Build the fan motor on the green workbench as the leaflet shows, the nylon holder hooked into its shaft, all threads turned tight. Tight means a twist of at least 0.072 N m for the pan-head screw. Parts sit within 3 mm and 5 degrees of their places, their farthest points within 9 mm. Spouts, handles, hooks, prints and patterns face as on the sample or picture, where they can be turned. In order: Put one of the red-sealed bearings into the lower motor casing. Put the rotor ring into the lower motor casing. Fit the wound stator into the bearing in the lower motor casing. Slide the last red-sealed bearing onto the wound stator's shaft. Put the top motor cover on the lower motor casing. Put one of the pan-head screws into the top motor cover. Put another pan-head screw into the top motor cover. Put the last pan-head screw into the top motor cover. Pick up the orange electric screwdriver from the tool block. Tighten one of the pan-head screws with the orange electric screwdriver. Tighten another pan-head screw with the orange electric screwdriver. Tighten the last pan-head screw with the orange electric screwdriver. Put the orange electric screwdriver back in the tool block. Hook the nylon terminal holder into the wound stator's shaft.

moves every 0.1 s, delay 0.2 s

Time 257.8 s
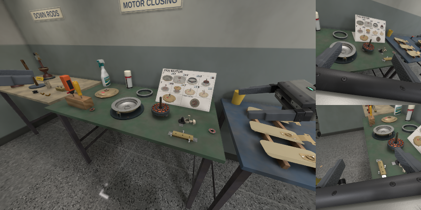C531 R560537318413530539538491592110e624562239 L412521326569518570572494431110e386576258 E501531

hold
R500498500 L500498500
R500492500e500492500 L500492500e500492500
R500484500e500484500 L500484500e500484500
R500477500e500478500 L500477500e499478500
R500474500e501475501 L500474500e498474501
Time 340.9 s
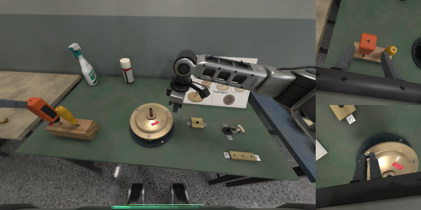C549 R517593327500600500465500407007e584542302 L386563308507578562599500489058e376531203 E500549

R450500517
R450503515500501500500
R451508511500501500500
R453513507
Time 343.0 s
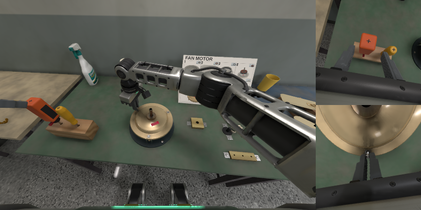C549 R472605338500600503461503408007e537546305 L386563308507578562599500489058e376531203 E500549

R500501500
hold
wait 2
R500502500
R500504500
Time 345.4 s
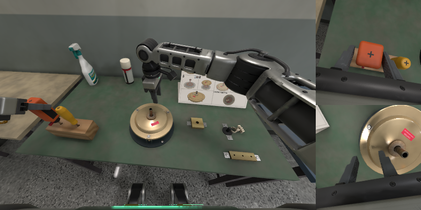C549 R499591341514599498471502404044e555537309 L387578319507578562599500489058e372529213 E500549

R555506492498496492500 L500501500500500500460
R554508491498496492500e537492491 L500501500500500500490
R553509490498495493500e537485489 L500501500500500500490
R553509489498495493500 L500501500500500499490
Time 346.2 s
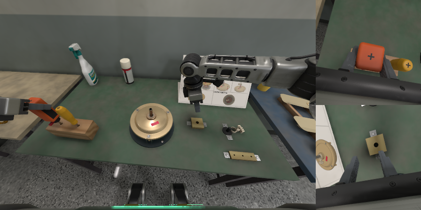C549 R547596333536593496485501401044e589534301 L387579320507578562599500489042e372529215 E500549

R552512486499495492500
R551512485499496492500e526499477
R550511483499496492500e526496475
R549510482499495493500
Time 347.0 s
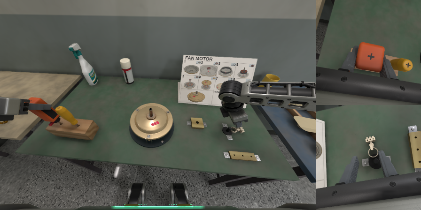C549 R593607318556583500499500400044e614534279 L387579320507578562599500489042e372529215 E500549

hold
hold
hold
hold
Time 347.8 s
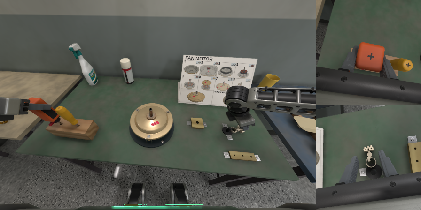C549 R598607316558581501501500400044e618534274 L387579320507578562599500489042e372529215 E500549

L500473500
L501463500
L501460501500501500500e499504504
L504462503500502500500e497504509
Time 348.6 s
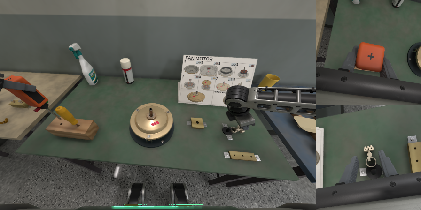C549 R598607316558581501501501400044e618534275 L391557323511578561599500483042e371530219 E500549

L552489518500516500500
L554491513501516500500
L555493508501516500500
L556495504500516500500
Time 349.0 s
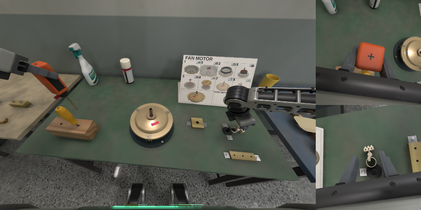C549 R598607316558581501501500400044e618534274 L411551331524579557592500462042e369528235 E500549

L557496499500516500500
L557497495500516500500e507495531
L556499492500516499500e509495531
L555501489500516499500e510496530
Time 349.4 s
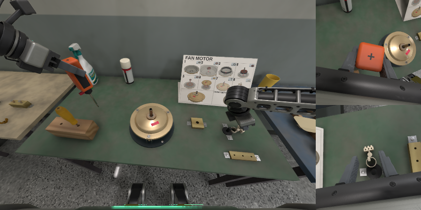C549 R598607316558581501501500400044e618534274 L436549332537579550580500440042e371527251 E500549

L555503486500516500500e512496531
L554503482501516500500
L552505478500516500500
L549507474500516499500
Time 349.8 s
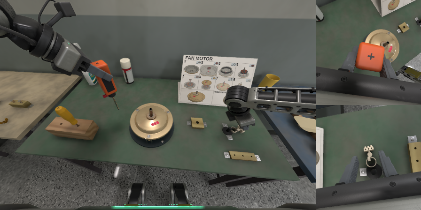C549 R598607316558581501501500400044e618534274 L461550327548579539563500423042e375525265 E500549

L546509470500516499500
L543511466500516500500
L536514464500515500500e516499520
L528515465500513500500
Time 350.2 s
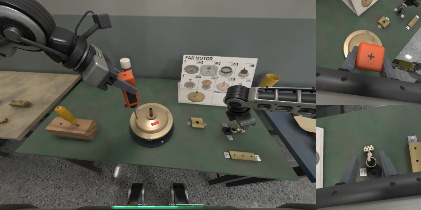C549 R598607316558581501501500400044e618534274 L482553315556578527543500410042e382525277 E500549

L517512475500509500500
L508509487500505500500
L502505495
hold
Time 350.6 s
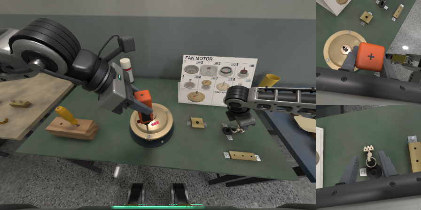C549 R598607316558581501501500400044e618534274 L492560303560578517527500404042e388526285 E500549

hold
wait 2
L500500501
L500502501
L499506500500500501500
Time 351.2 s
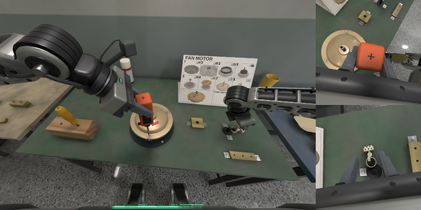C549 R598607316558581501501500400044e618534274 L493561302560578516526500404042e389526285 E500549

L499508500
L500508500
L500508500501500500500
L500508500
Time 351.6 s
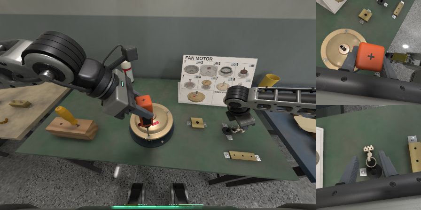C549 R598607316558581501501500400044e618534274 L493563302559579516527500404042e389528285 E500549

hold
L500509501
hold
hold
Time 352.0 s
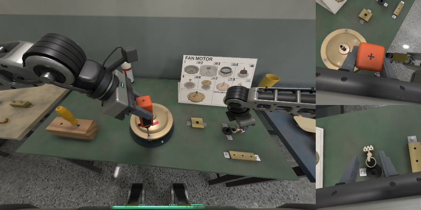C549 R598607316558581501501501400044e618534275 L493564302559579517527501404042e388528285 E500549

hold
hold
L500509501
hold
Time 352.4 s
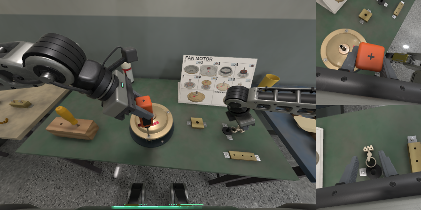C549 R598607316558581501501501400044e618534275 L492564302560579517527501404042e388528285 E500549

hold
hold
hold
hold
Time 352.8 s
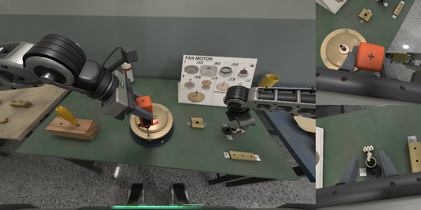C549 R598607316558581501501501400044e618534275 L492564303560579517527501404042e388528285 E500549

hold
L500508501
hold
L500508501
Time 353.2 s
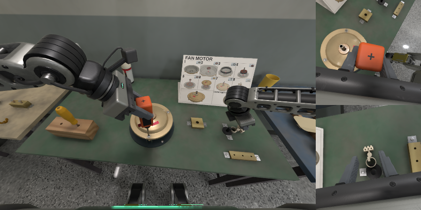C549 R598607316558581501501501400044e618534275 L492564302560579517527501404042e388528285 E500549

hold
L500508501
hold
L500508501
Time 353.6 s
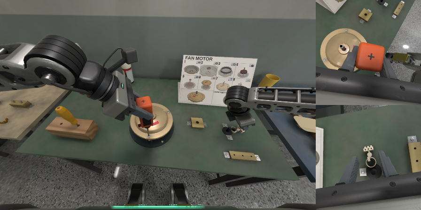C549 R598607316558581501501501400044e618534275 L492564303560579517527501404042e388528285 E500549

hold
L500508501
hold
hold
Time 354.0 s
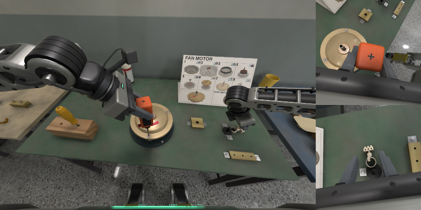C549 R598607316558581501501501400044e618534275 L492564303560579517527501404042e388528285 E500549

hold
L500508500
hold
L500509500
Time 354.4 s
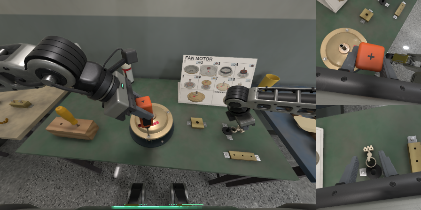C549 R598607316558581501501501400044e618534275 L492564303559579518529500404042e388528285 E500549

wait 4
L500506501500500501500
L501502501500499501500
L501494502500497501500
L503485506501494500500
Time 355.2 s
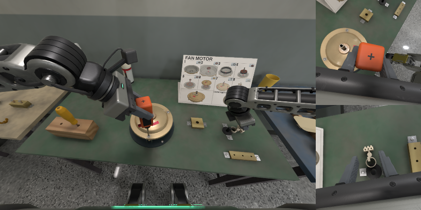C549 R598607316558581501501501400044e618534275 L492564303559579518528500404042e388528285 E500549

L509476515501491500500
L516475525500489500500
L523480534500487500500
L526487540500485500500e534485524
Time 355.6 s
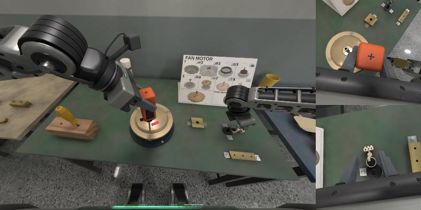C549 R598607316558581501501501400044e618534274 L494559306557579523536501407042e392525288 E500549

L527495542500484500500e538489523
L527502542501484500500e538495521
L524511538501485500500e533500517
L520517532500486500500e528502513
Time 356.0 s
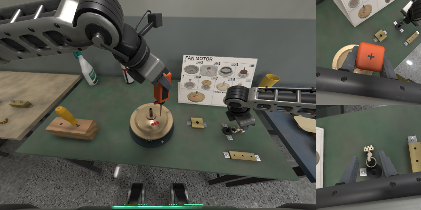C549 R598607316558581501501500400044e618534274 L505553322550579534555500417042e406519298 E500549

L512516520500491500500e518505508
L505511509501496500500
L501506502
hold
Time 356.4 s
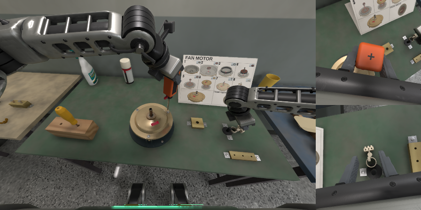C549 R598607316558581501501500400044e618534274 L514559336543579543570501429042e419520304 E500549

hold
hold
L500501500500500499500
L500503500
L500505500500500499500
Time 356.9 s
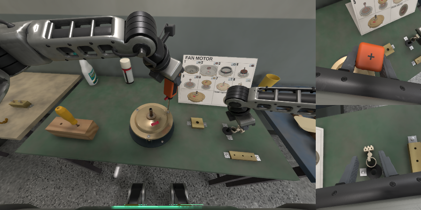C549 R598607316558581501501500400044e618534274 L514561336542579544571501430042e419521305 E500549

L500507500
L500509500
L500509500
L500510500
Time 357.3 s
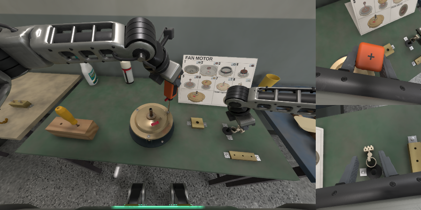C549 R598607316558581501501500400044e618534274 L514563336543578544571500430042e419523305 E500549

hold
hold
L500511501
hold
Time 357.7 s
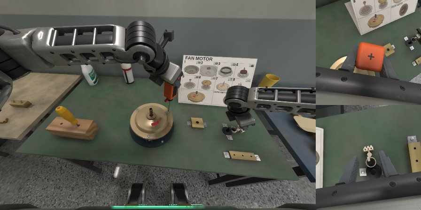C549 R598607316558581501501501400044e618534275 L515564337544578544571501430042e419523305 E500549

hold
hold
hold
L500511501
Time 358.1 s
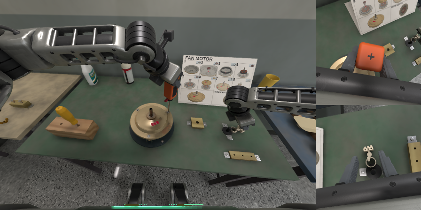C549 R598607316558581501501501400044e618534275 L514564337544578544571501430042e419523305 E500549

hold
hold
hold
hold
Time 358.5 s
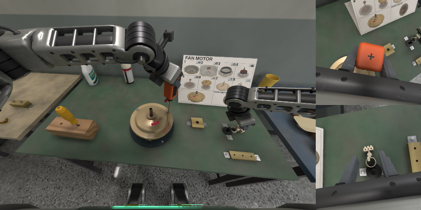C549 R598607316558581501501501400044e618534275 L514564337544578544571501430042e419523305 E500549

hold
hold
L500510501
hold
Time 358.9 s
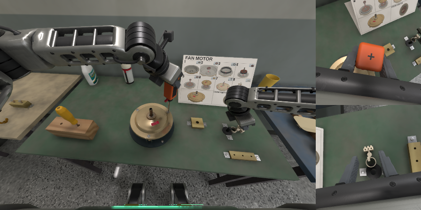C549 R598607316558581501501501400044e618534275 L514564337544578544571500430042e419523305 E500549

L500510501
hold
L500510501
hold
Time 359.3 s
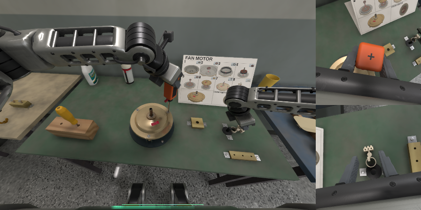C549 R598607316558581501501501400044e618534275 L514564337544578544571500430042e419524305 E500549

L500510501
hold
L500510501
hold
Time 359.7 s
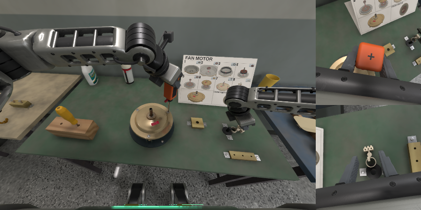C549 R598607316558581501501501400044e618534275 L514564337544578544571500430042e419524305 E500549

hold
L501510499500502500500
hold
hold
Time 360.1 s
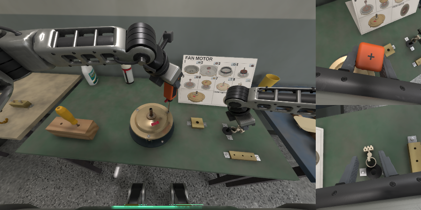C549 R598607316558581501501501400044e618534275 L514564337543578545572500431042e419524305 E500549

L501511500
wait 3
L500508500499500500500
L500504501499498500500
L499496501499497500500
L495487501500496500500
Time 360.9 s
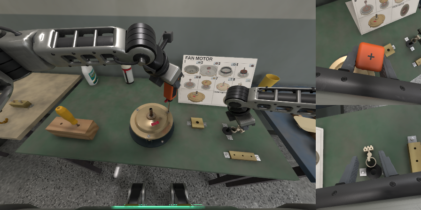C549 R598607316558581501501501400044e618534275 L514564337543578545572500431042e419524305 E500549

L484476501500495500500
L471473502500493500500
L460479504500492500500
L452487504500491500500e466493481
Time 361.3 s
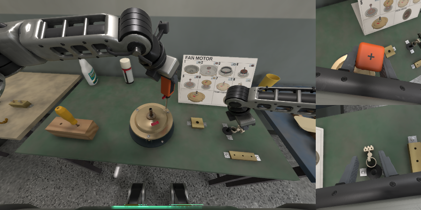C549 R598607316558581501501500400044e618534274 L509558337540579547577499436042e417521304 E500549

L448495504500490500500e462497477
L449502504500490500500e464503476
L454511504500491501500e470508478
L461517504500493501500e475511480
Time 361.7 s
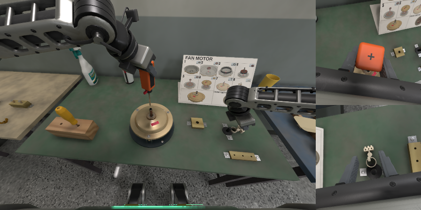C549 R598607316558581501501500400044e618534274 L488554339533579552585499448042e402518296 E500549

L476516502500495500500e485508487
L489511501e493507494
L496506500500499500500e498504498
hold
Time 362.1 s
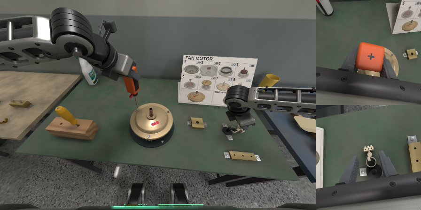C549 R598607316558581501501500400044e618534274 L475559340528579555590500456042e392522288 E500549

hold
hold
L501500500501500501500
L501502500
L501505500501500500500
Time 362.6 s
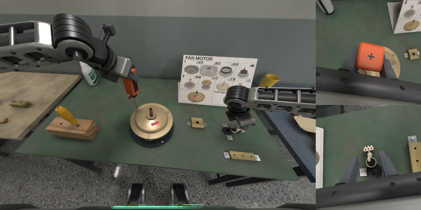C549 R598607316558581501501500400044e618534274 L474561340527579555590500456042e391523287 E500549

L500508499501500500500
L500509499
L500508500
L500509501
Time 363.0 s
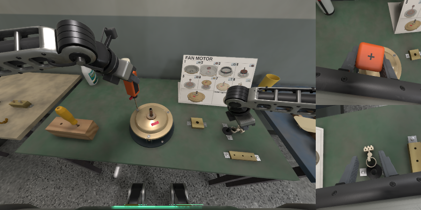C549 R598607316558581501501500400044e618534274 L474563340526578556590501457042e391524287 E500549

hold
hold
hold
hold
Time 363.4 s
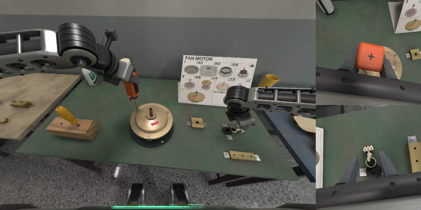C549 R598607316558581501501501400044e618534275 L474564340526578557590501457042e391525288 E500549

L500509501
hold
L500509501
hold
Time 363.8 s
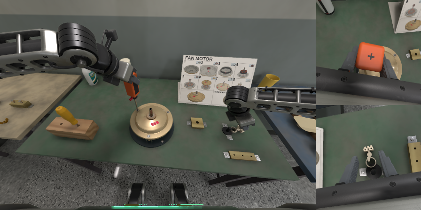C549 R598607316558581501501501400044e618534275 L474564340526578557590501457042e391525288 E500549

hold
L500509501
hold
hold
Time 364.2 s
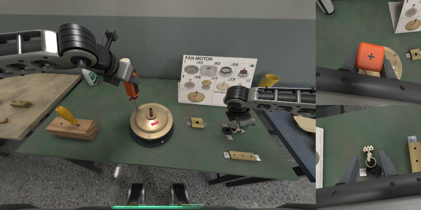C549 R598607316558581501501501400044e618534275 L474564340526578557590501457042e391525288 E500549

L500509502
hold
hold
L500509501
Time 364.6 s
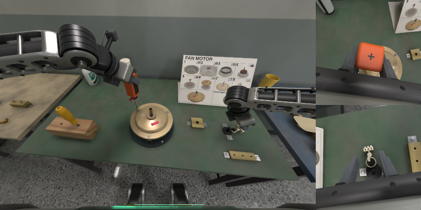C549 R598607316558581501501501400044e618534275 L474564340526578557590501457042e391525288 E500549

hold
hold
hold
hold
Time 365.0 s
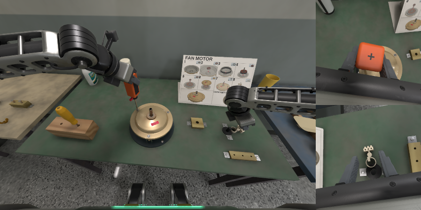C549 R598607316558581501501501400044e618534275 L474564340526578557590501457042e391525288 E500549

hold
L500509501
hold
hold
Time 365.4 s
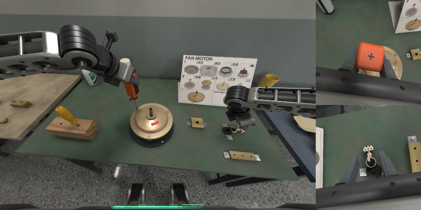C549 R598607316558581501501501400044e618534275 L474564340526578557590501457042e391525288 E500549

hold
hold
hold
hold
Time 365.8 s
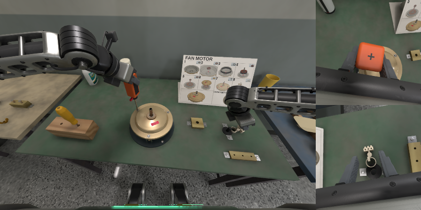C549 R598607316558581501501501400044e618534275 L474564341526578557591501458042e391525288 E500549

L500509501
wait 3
L500506501500500500500
L499502501500498500500
L496494502500497500500
L490486502500496500500
L475481504501496501500
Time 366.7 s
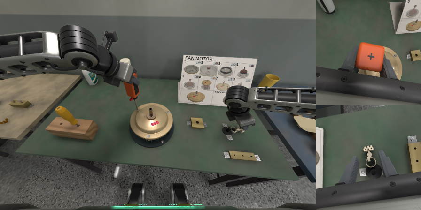C549 R598607316558581501501500400044e618534274 L474564340525578557591501459042e391525288 E500549

L461483504501496500500
L450487503500496500500e473498465
L446488500500495500500e474498461
L446489497500495500500e475501458
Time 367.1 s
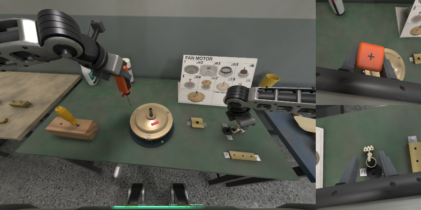C549 R598607316558581501501500400044e618534274 L466559342522578559593501463042e386524281 E500549

L446491495500495500500
L445493493500495500500
L445494490500495500500
L446494487500495500500
